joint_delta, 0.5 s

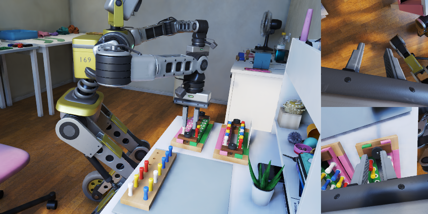R joints 110 82 -110 125 -89 87 -26, 337 -335 94, 1 0 -100, -93 38 -1, 23. L joints 105 37 -92 104 104 -94 -168, 418 127 182, 0 0 -100, -83 -56 0, 39. Torso joints 228. Base. Camera 199 -1128 448, 4 94 -35, 100 -2 5

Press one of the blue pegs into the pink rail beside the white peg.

R531719479529440557324500 L500500500499500499499500 B500500500
